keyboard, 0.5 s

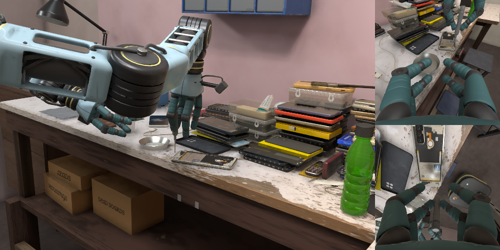R -8 268 932, -11 99 7, -31 4 -95, 44, tips 19 -30 131, 19 30 131, -19 11 130, -19 -13 131. L -156 293 1024, 89 42 -16, -17 0 -98, 20, tips 19 18 131, 19 -18 131, -19 -18 131, -19 18 131. Camera 1070, 0 27 96, 100 -1 0

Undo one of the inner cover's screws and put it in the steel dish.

R> a4 s4 e16 L> x1
